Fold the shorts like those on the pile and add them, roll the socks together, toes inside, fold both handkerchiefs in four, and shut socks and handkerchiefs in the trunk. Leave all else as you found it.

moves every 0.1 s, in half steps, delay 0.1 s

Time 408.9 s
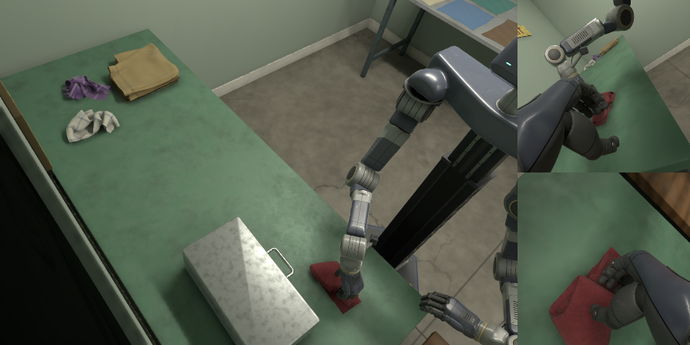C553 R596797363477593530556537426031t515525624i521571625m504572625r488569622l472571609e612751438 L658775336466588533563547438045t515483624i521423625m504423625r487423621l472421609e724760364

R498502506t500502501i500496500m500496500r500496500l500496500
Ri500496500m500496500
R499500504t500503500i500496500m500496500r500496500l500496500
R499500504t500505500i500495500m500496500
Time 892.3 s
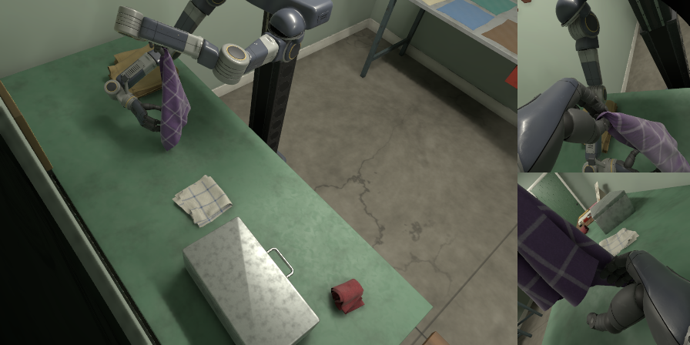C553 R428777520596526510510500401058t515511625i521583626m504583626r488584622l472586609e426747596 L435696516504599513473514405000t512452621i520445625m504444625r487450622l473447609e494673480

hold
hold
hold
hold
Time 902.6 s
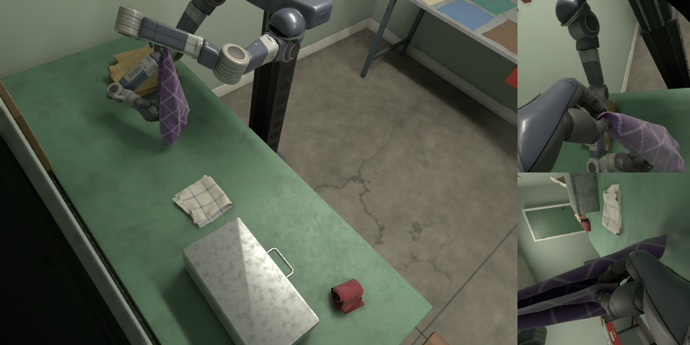C553 R428764521588453496528559424000t516546621i522556625m504557625r488553622l473554609e428749597 L435696516504599513473514405000t512452621i520445625m504443625r487450622l473447609e494673480

hold
hold
hold
hold
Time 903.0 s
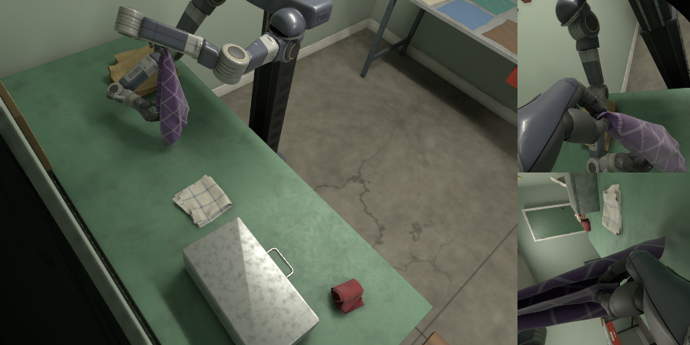C553 R428764521588453496528559424000t516546621i522556625m504557625r488553622l473554609e428749597 L435696516504599513473514405000t512452621i520445625m504443625r487450622l473447609e494673480

hold
hold
hold
hold
R490488512498504512500 L501500493506496502500
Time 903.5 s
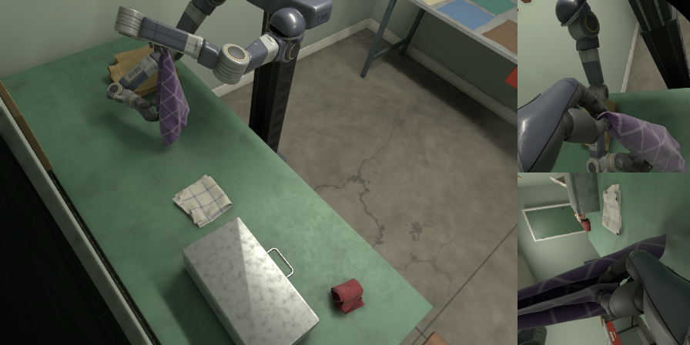C553 R428764521588453496528559424000t516546621i522556625m504557625r488553622l473554609e428749597 L435696516504599513473514405000t512452621i520445625m504443625r487450622l473447609e494673480

R475478523498508521500 L499500483512492505500
R468474528499508526500 L498500480513488506500
R471472528499508526500 L499500483513488506500
R471472525498510524500 L499502483513490506500e516512487
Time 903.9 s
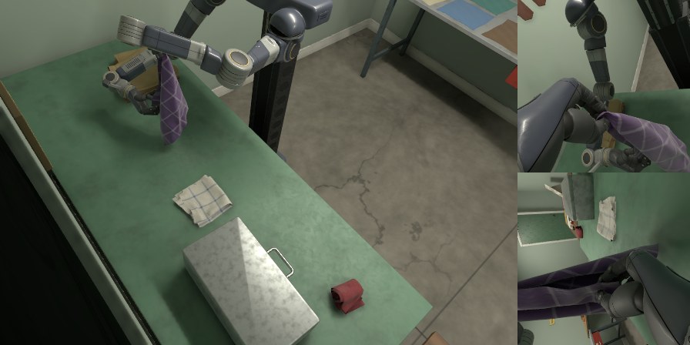C553 R423760525594467492515562423000t516547621i522556625m504557625r488553622l473554609e427751603 L434696513499598521479521404000t512452621i520445625m504444625r487450622l473447609e496675477

R469472524498510524500 L497502482513490506500
R468470525498508524500 L497500482513488506500
R468468525496508523500 L499500483513488506500
R467468524496508523500 L499502483513490506500
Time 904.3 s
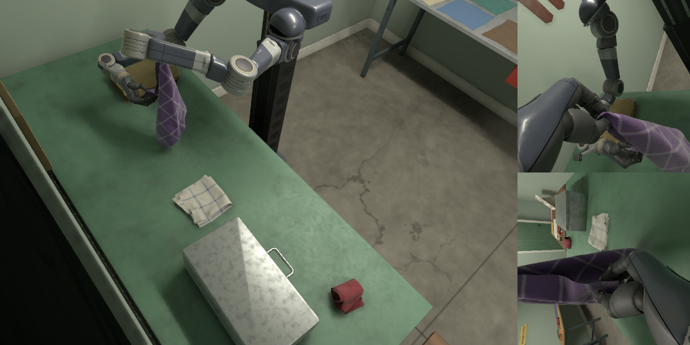C553 R416755530598485485497562421000t516547621i522556625m504557625r488553622l473554609e426751609 L433696509493595531486530405000t512452621i520445625m504444625r487450622l473447609e500679474

R465468523498508524500 L500502482513490506500
R465466523499508523500 L499502483513490506500
R466466521499508523500 L499502483513490506500
R468464520496510523500 L499502486515490504500
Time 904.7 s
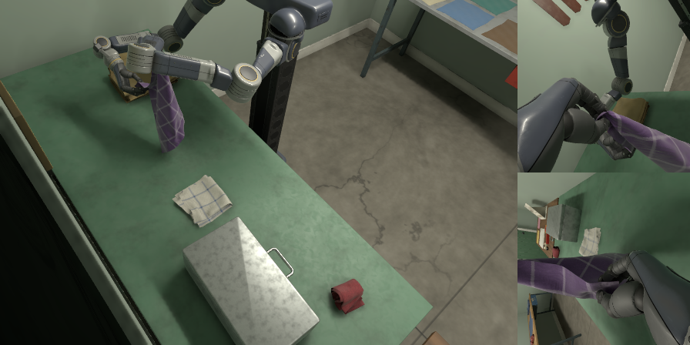C553 R408748535598502479482559421000t516547621i522556625m504557625r488553622l473554609e424750613 L431697505486591539492539408000t512452622i520445625m504444625r487450622l473447609e503683471

R472464518496510523500 L497502485515490504500
R473464516498508524500 L499502483512490505500
R473462514498508524500 L499504483512488505500
R474460512498510524500m500494497 L499504483513488506500e511532493
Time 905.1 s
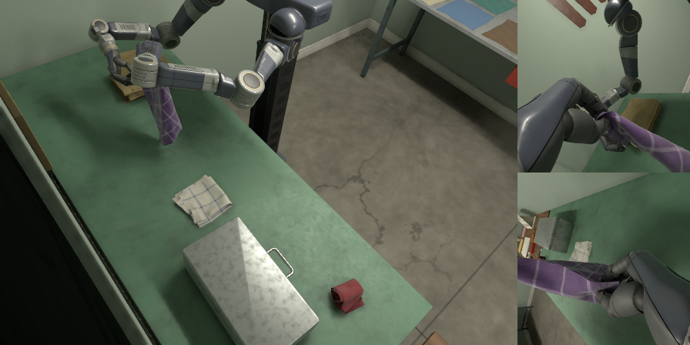C553 R400741538594519472466552422000t516547621i522556625m504557625r488553622l473554609e421748616 L430697502480586547497548412000t513452622i520445625m504444625r487450622l473447609e506688470

R476458513498510524500e481482516 L499506483513488506500e508536496
R477456512498510524500 L499508483513488506500
R478458510498510524500 L499510483513490506500
R482460506498508524500 L499512483515490507500e504540501
